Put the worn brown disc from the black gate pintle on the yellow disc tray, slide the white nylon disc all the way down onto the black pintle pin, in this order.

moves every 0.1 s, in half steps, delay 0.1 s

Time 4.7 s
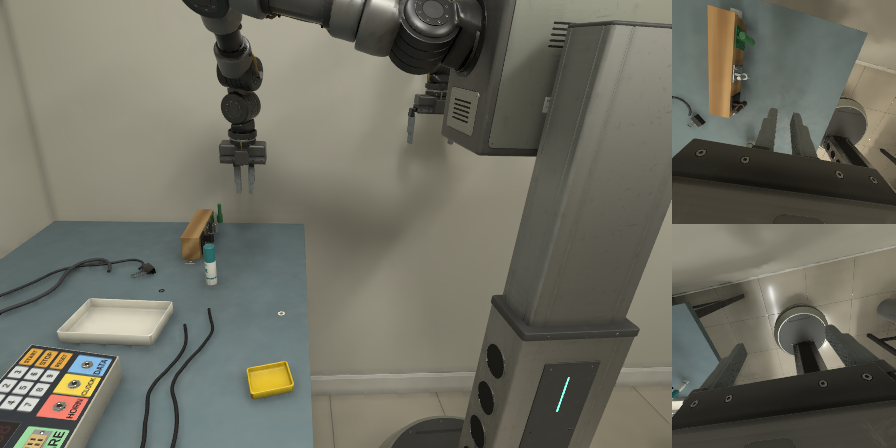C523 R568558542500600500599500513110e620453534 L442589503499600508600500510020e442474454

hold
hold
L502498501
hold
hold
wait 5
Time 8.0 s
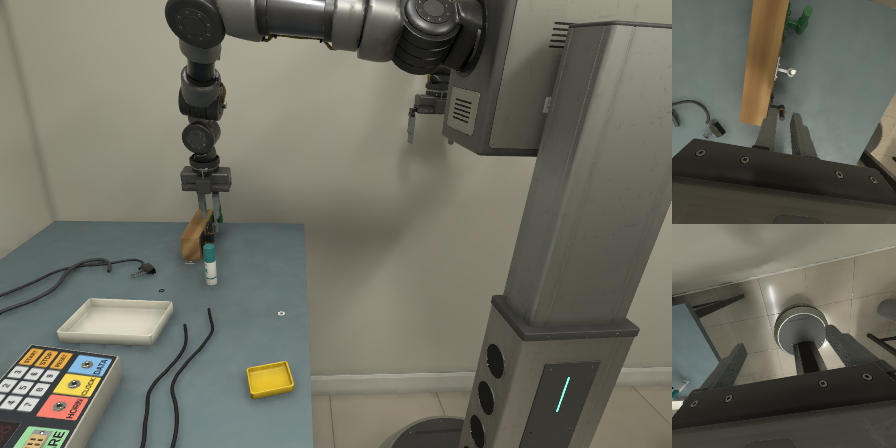C523 R568558542500600500599500513110e620453534 L422605492498598518600500510020e440489442

L500538500519500502500
L502530501512500501500
L500526500506500502500
L500522500e511572453
L502514501e510552467
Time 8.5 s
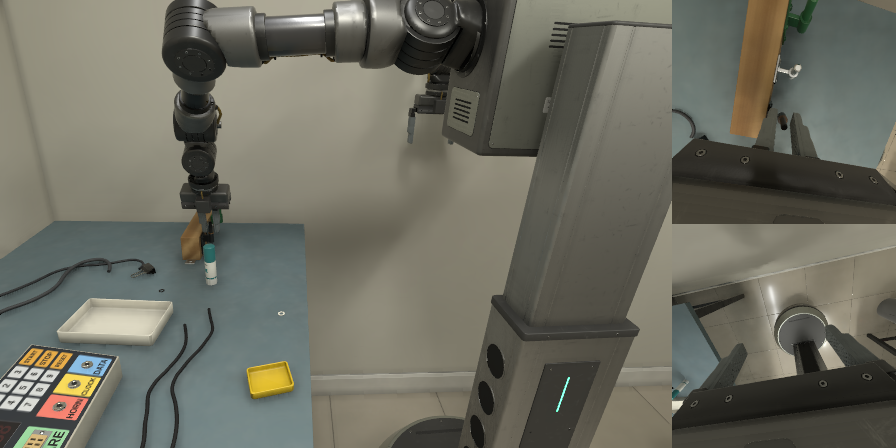C523 R568558543500600500599500513110e620453534 L422613492497596528600500510020e441503431

hold
hold
hold
L502498501500500500497
L500500500500500500496
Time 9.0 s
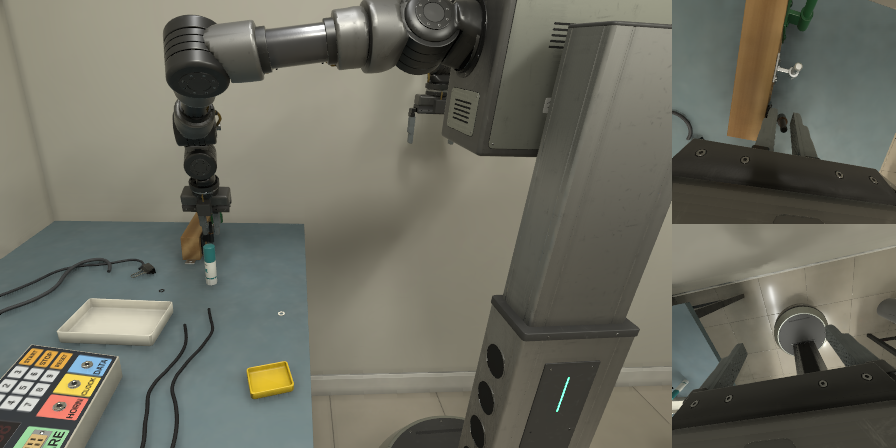C523 R568558543500600500599500513110e620453534 L423614493497596528600500510020e442506429

hold
hold
L501498498500500500497
hold
hold
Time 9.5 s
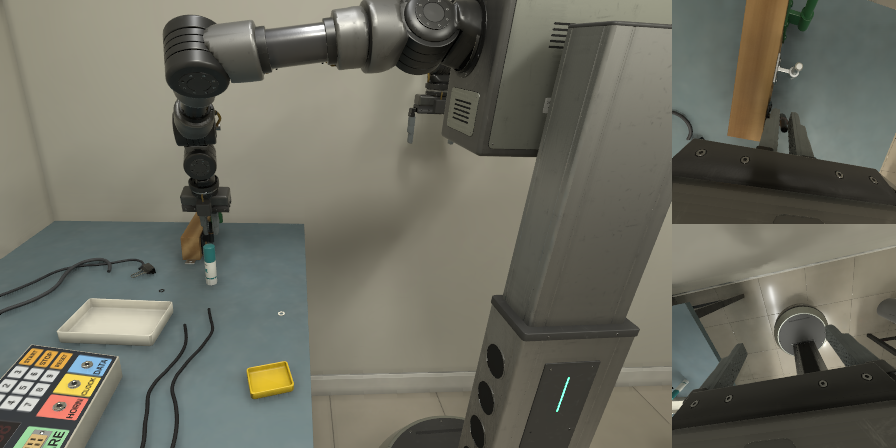C523 R568558542500600500599500513110e620453534 L422614492497596528600500510014e442506429

hold
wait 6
Le497488510
Le496480515
L503496500
L501488498e494466521
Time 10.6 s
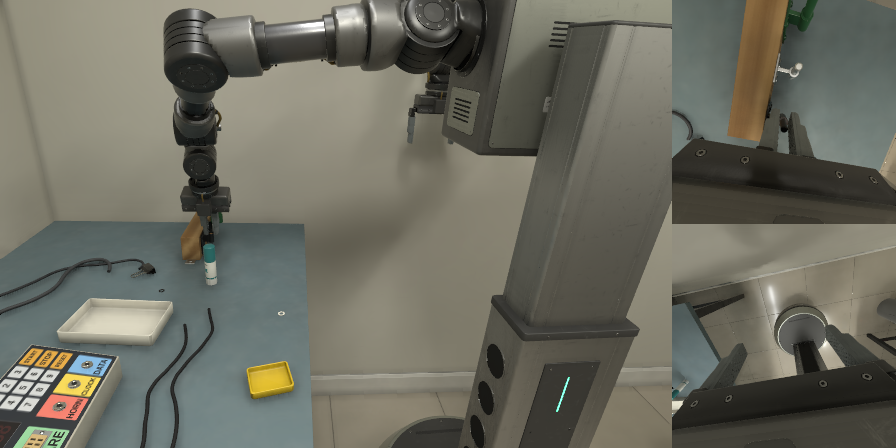C523 R568558542500600500599500513110e620452534 L422614493497596528600500510014e441503431

L501480498e493448532
L502472501
L503472500
L502472501
L502472501
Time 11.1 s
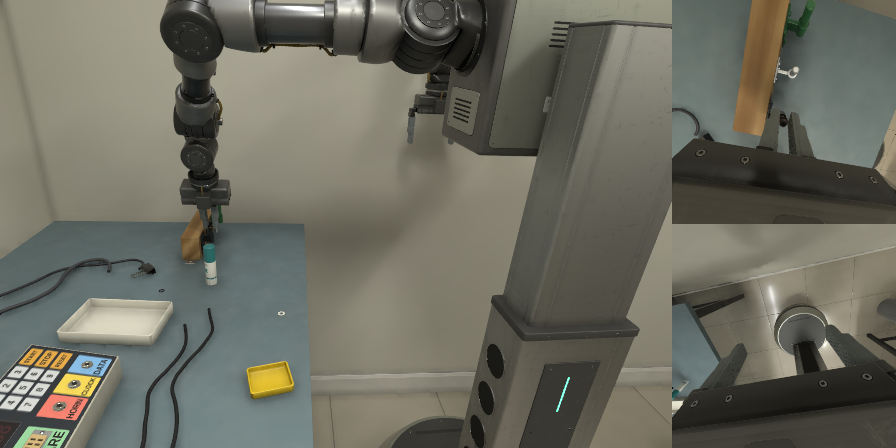C523 R568558542500600500599500513110e620452534 L422608492497596528600500510014e440490440

L502468501
L502462497
L507454491
L512448479
L526464450498498499497
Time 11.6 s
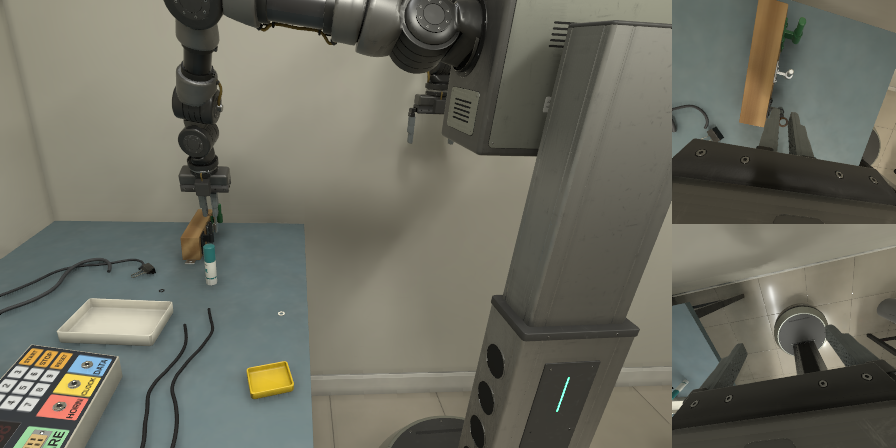C523 R568558542500600500599500513110e620452534 L424598491497596528600500510014e441476445

L540484419498496499496e512448501
L550498399498496499508
L551500395498496499500
L552502396
L553502399497498500500
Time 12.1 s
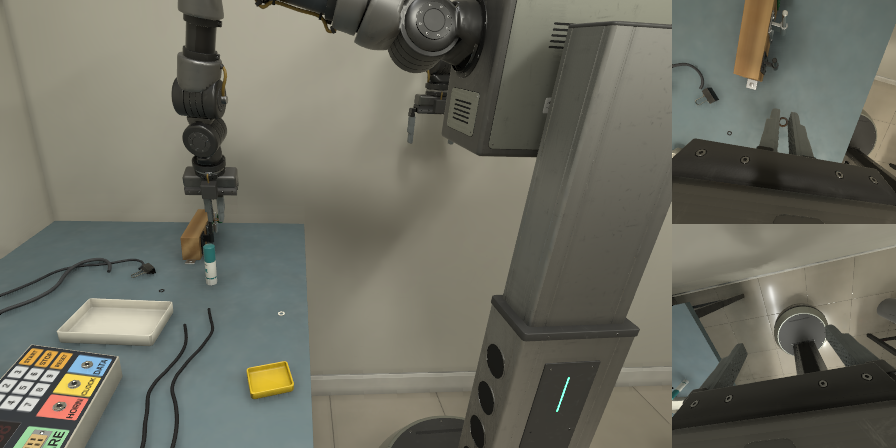C523 R568558542500600500599500513110e620453534 L435596468497596526599500513013e444466443

L553500399497496500500
L553500399
L552500396498496499500e496514489
L551502398498496499500
L551502398
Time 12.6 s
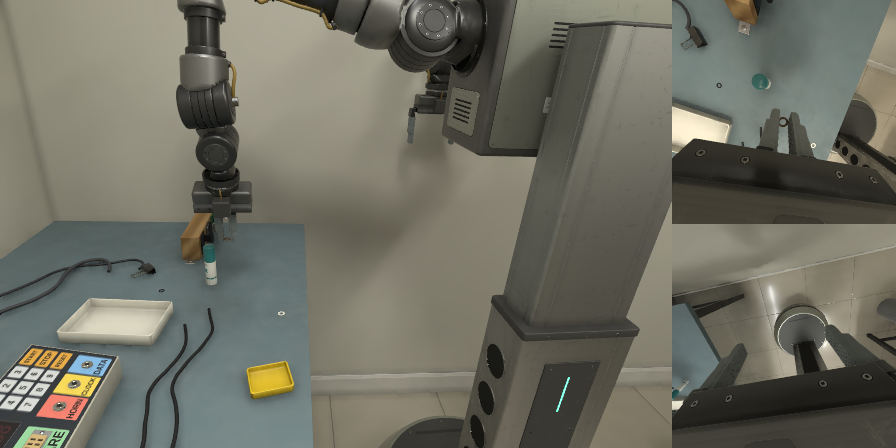C523 R568558542500600500599500513110e620452534 L447596442496597524599500516013e443468440

L553502399498498499500e491542483
L552500396497496500500
L552500396497496500500
L552500396498496499500
L551502398498496499500
